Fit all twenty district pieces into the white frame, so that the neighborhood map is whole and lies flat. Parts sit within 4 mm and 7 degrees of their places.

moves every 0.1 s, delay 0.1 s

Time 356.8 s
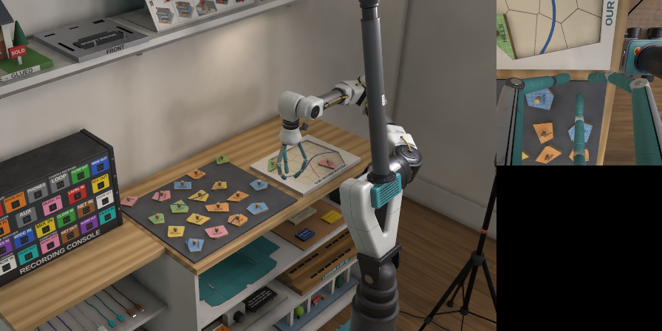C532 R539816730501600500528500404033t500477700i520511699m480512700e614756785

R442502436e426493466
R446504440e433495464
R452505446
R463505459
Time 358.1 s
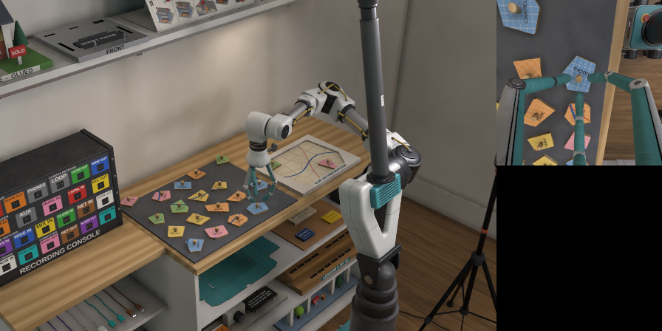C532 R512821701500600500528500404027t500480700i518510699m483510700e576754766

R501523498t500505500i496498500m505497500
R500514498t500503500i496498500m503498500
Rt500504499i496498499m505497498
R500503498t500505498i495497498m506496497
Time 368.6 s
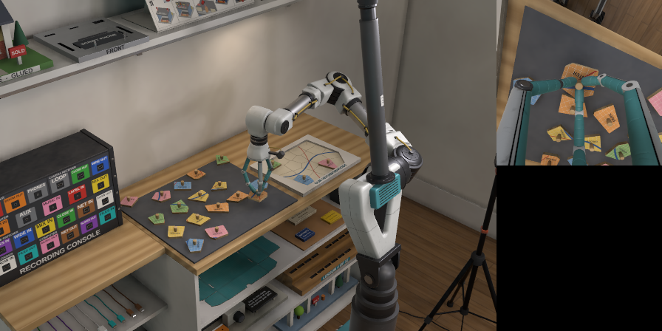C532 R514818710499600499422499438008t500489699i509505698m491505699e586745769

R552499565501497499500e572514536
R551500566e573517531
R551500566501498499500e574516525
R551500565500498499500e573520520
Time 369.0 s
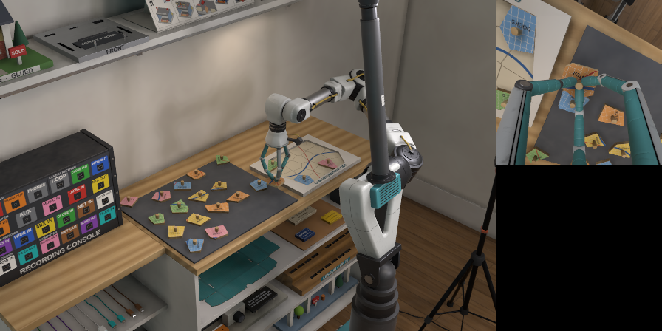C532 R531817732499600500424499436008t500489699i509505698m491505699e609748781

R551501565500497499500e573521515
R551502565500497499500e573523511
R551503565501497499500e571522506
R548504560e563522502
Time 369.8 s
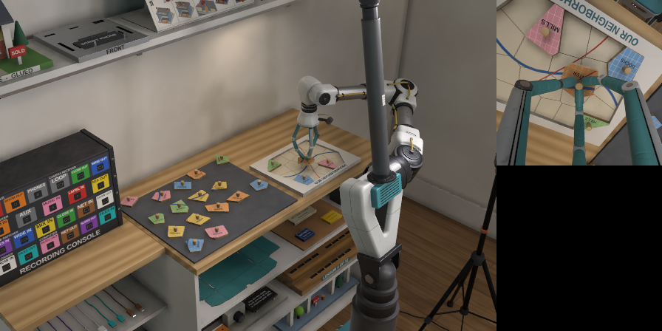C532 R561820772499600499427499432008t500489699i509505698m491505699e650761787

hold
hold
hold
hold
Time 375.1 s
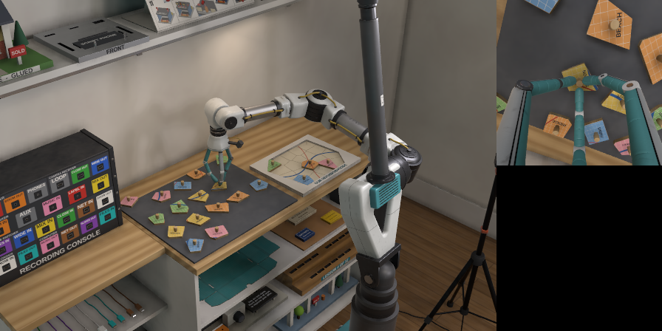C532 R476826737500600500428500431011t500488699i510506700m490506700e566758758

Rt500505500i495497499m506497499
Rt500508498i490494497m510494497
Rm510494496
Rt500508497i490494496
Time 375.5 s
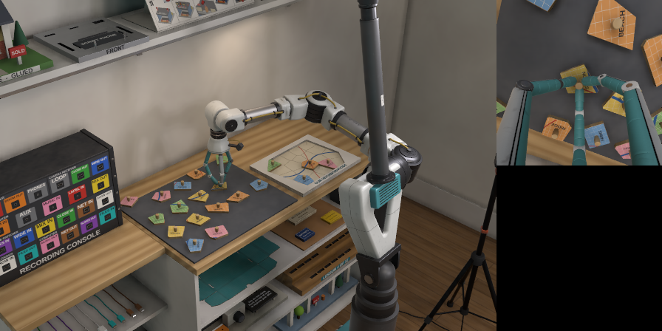C532 R476828737499600500428500431008t500489699i509506699m491505699e566759759

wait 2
R502495499
R505489501500499500500e504494502
R515481508500496500500e513488509
R527474516500493500500
R542475527500488500500
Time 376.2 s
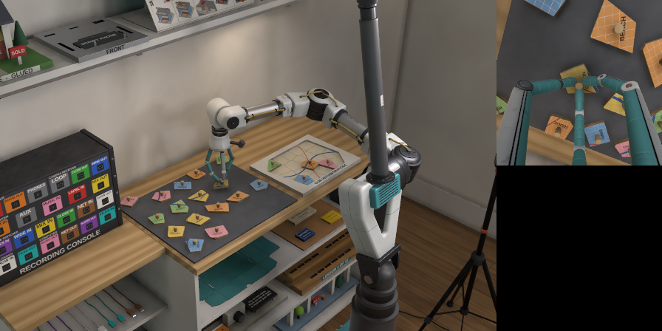C532 R479825738500600500429500429008t500489699i509506699m491505699e568758760

R555479535500485500500
R565484542500482499500e561497542
R571487545500480499500e567500541
R573491546500479499500e571504538
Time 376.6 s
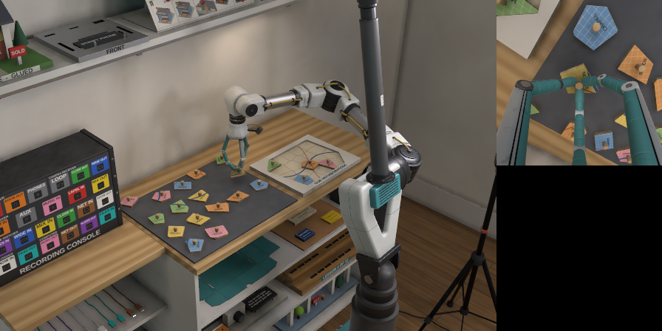C532 R496819750499600500442500419008t500489699i509506699m491505699e583755771

R574495546500479499500e573508534
R574498547500479499500e574510529
R574499547500479499500
R574499546500479499500
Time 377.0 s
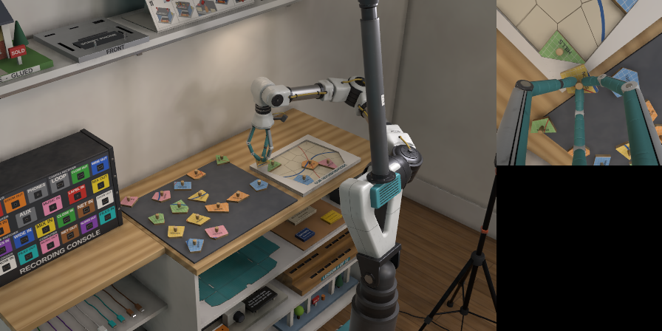C532 R519817766499600500462500407008t500489699i509506699m491505699e606756783

R574500546500479499500
R574501546501479499500e575517509
R572502546501480499500e571516504
R568503543501481499500e567513499
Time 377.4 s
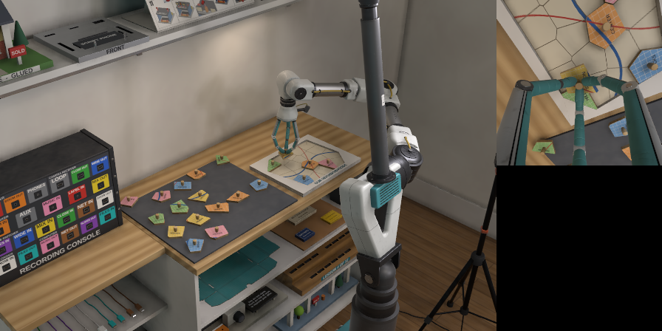C532 R543818781499600500485500401008t500489699i509506699m491505699e631761788

R560504538500483499500
R547505529500487499500
R533505519500491499500
R518504510
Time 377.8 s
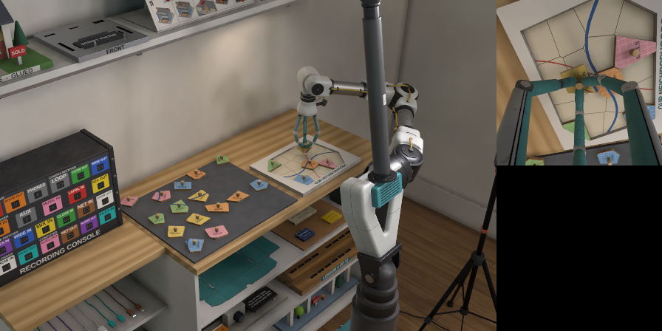C532 R561819793499600500502500400008t500489699i509506699m491505699e650765788

hold
hold
hold
hold
R500504499
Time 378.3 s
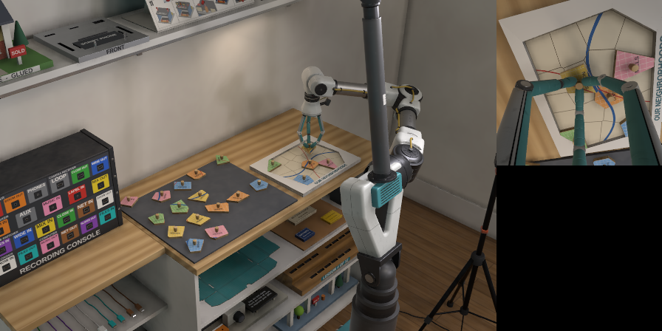C532 R565820795500600500505500400008t500489699i509506699m491505699e654766787

R500509499
R500513498
R500514498
R500512498
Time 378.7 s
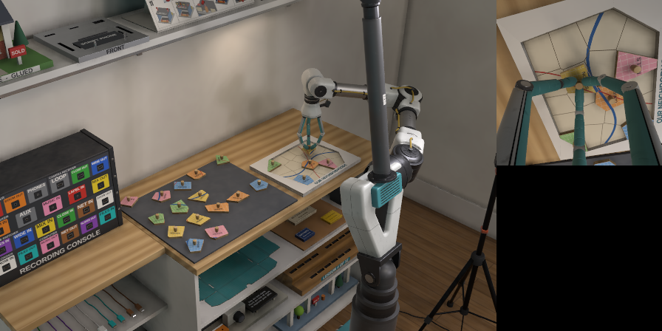C532 R565823795500600500505500400008t500489699i509506699m491505699e654767787

R500511499
R499508498
R499505497
hold
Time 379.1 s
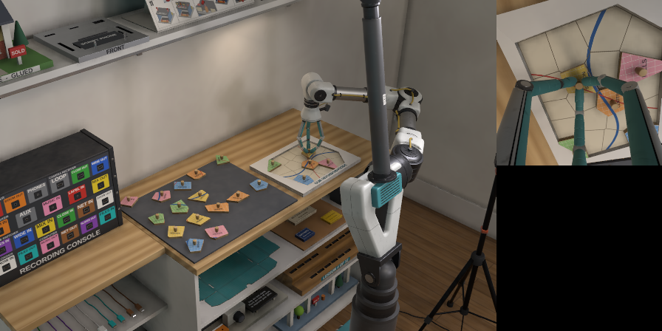C532 R565827795500600500505500400008t500489699i509506699m491505699e655769787

R500500497
hold
hold
hold
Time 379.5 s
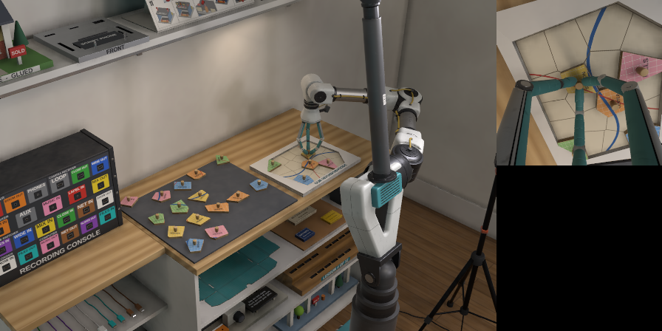C532 R564828795500600500505500400008t500489699i509506699m491505699e655769787

Rt500505498i493495497m508496497
R500500499t500502499i498498499m503499499
Rt500499500i501500500m499500500
R500499499t500499500i501501500m499501500
R500497498t500498500i501501500m498501500
R500494498t500498500i502501500m498501500
R498487497t500495500i505503500m495503500
R495480495t500491500i509505500m491505500
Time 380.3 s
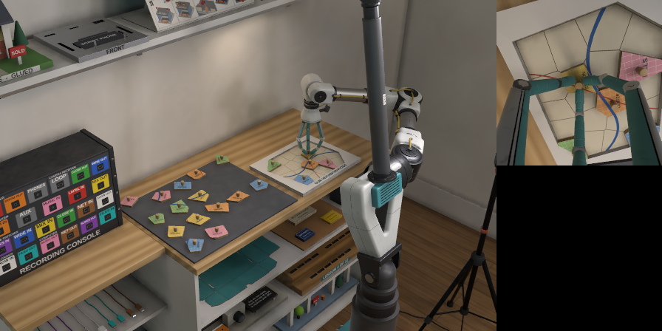C532 R564827795500600500505500400015t500486699i512507699m489507699e655769787

R486475489
R476474481e478485502
R461479471t500498500
R448484462
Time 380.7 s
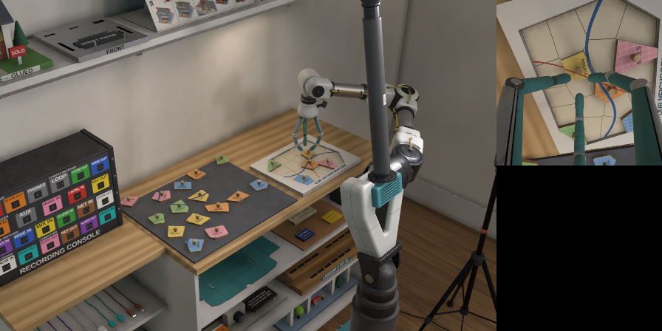C532 R560820791500600500505500400033t500477699i520512699m480512699e651766788

R439489455
R434491450e434486498
R432493449e433486494
R431495448e429486489
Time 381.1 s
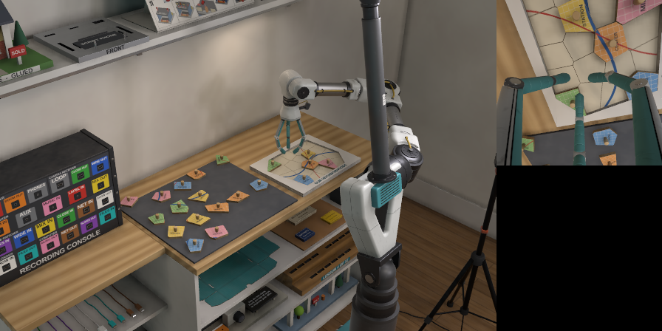C532 R541817778500600500505500400034t500476699i520512699m480512699e633761788

R431496448
R431498448
R431499449
R431499449e430495471
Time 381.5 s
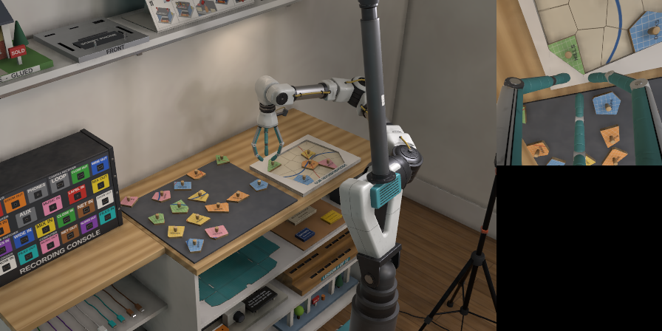C532 R518816762501600500505500400034t500476699i520512699m480512699e609757784

R431499449e431496466
R432500448e433497461
R431501448e434501456
R431501449e435502450
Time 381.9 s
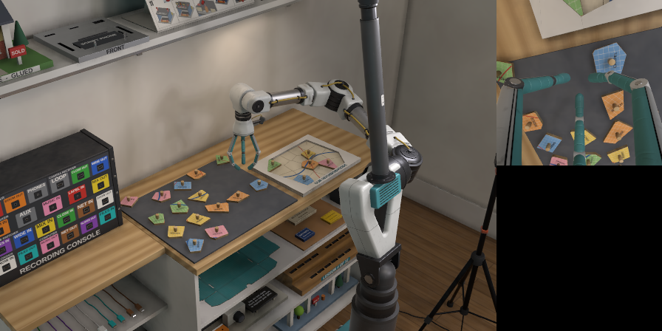C532 R496816746501600500505500400034t500476699i520512699m480512699e586755773

R431502449e435504443
R432503449e438504436
R437504452
R445504457
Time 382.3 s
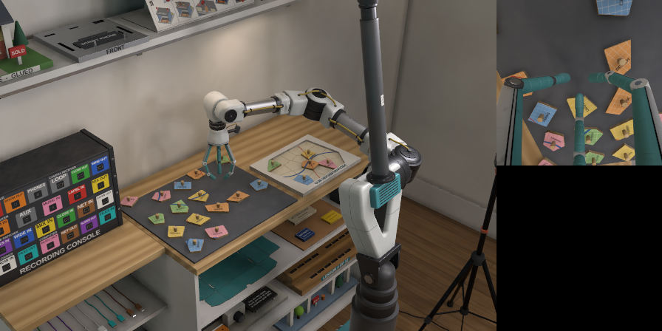C532 R474817730501600500505500400034t500476699i520512699m480512699e565755755

R458505467
R471505477
R484503487
hold
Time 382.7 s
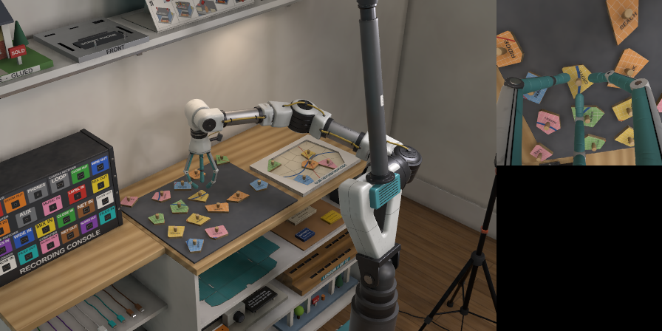C532 R461819720501600500505500400034t500476699i520512699m480512699e551758737

hold
hold
hold
R500510499t500502500i498499500m502498500
R500521499t500507500i493496500m507496500
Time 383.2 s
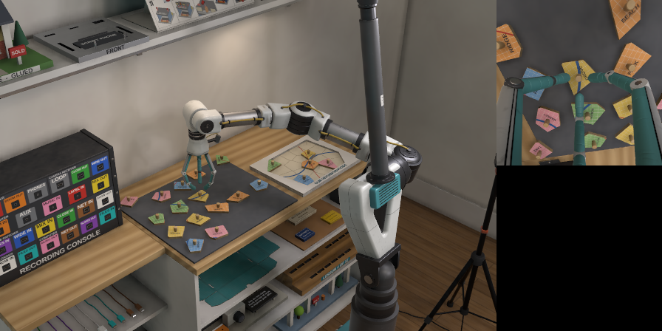C532 R459819719500600500505500400034t500476699i520512699m480512699e550758734

R500526499t500511500i490494500m510494500
R501523499t500511500i491494500m509495500
R501514499t500502500i496497499m504497499
Rt500506498i491495497m509494497
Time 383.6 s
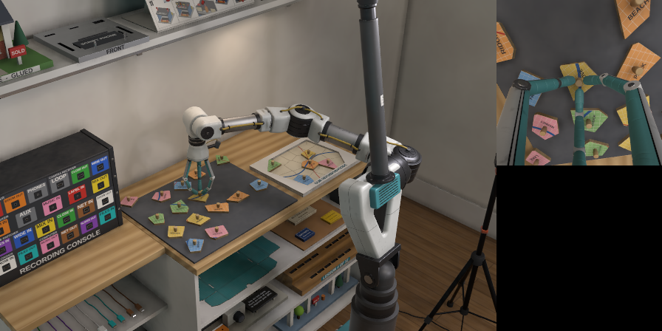C532 R459826719500600500505500400012t500487699i511506699m490506699e550762736

Rt500508497i490494496m510494496
hold
Rt500507498
Rt500506498
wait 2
R503495500e501496500
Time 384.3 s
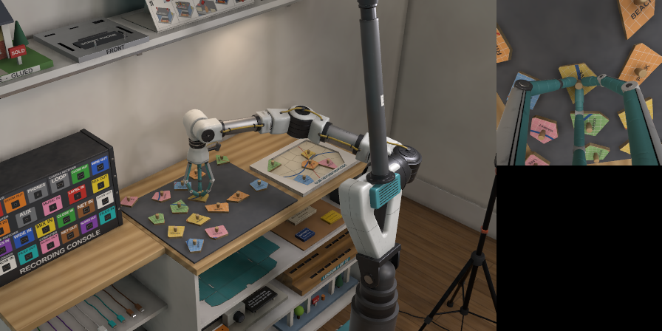C532 R459828719500600500505500400008t500489699i509505699m491505699e550763736

R506489502
R516481507500501501500
R529475512500503501500
R547475519500505500500e536483548
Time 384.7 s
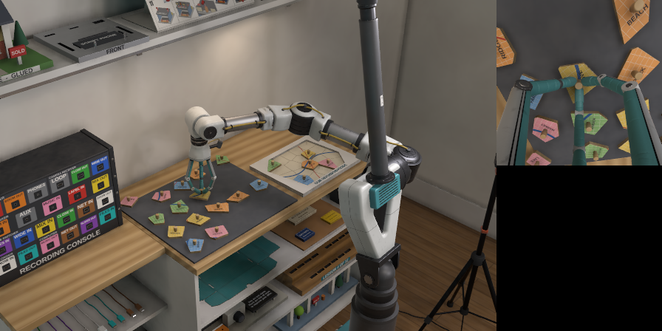C532 R462825720500600500504500400008t500489699i509505699m491505699e551761738

R561478526500507500500e548483558
R572483531500508500500e558486563
R578487534500508499500e565492562
R581492535500508499500e568495557
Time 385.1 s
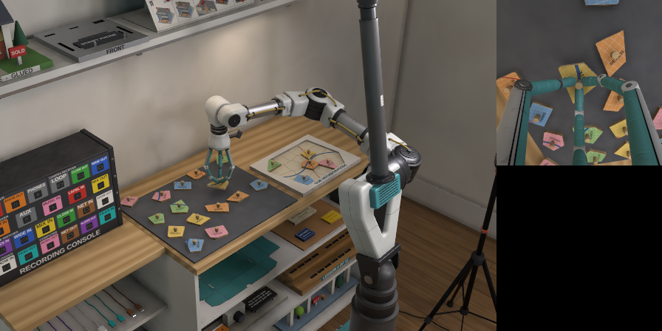C532 R480818729499600501497501400008t500489699i509505699m491505699e565755756

R582496535499509499500e571499552
R582498534499509499500e573501546
R581500534500509499500e574504540
R581501534500508499500e577504534
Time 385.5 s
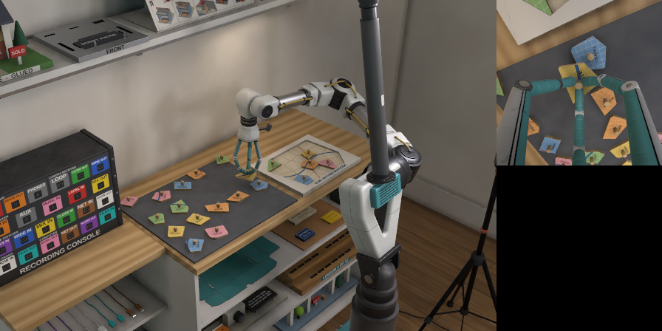C532 R506817741498600500487500401008t500489699i509505699m491505699e588754774

R579502533500508499500e579507529
R574504531500508499500e576509523
R566505527500507499500e567510516
R551506521500506499500
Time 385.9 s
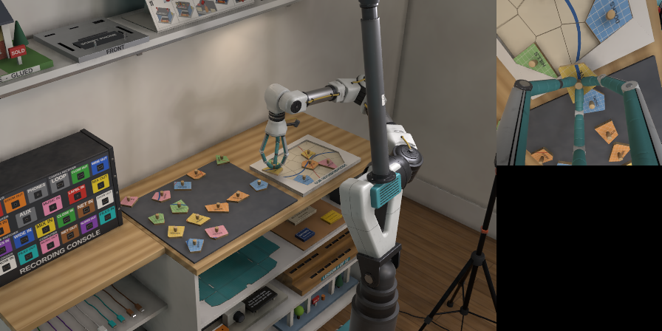C532 R531818752498600500479500402008t500489699i509505699m491505699e614755785

R535505514
R520503507500502499500
hold
hold
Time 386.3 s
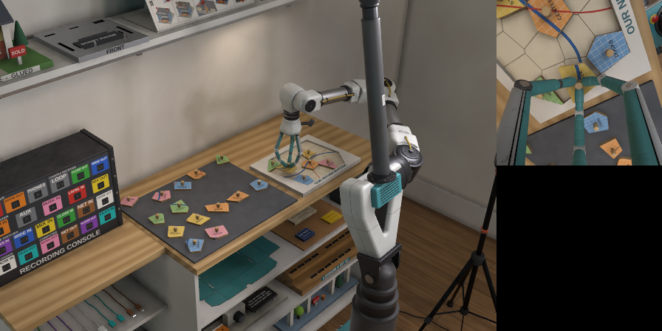C532 R542820757499600500475500403008t500489699i509505699m491505699e628758787

R501499499500500499500
hold
hold
R500505498500501500500
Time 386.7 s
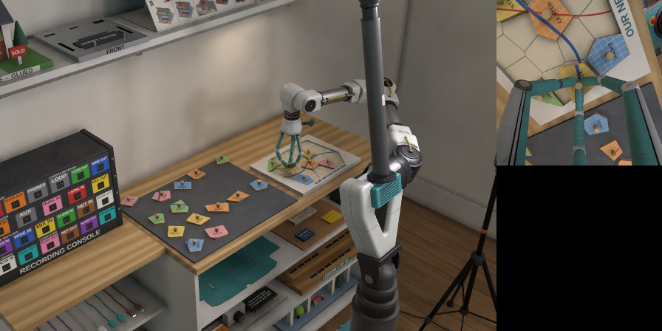C532 R543820757500600500474500403008t500489699i509505699m491505699e629758787

R500510497
R500514497
R500514498500501500500
R500513498
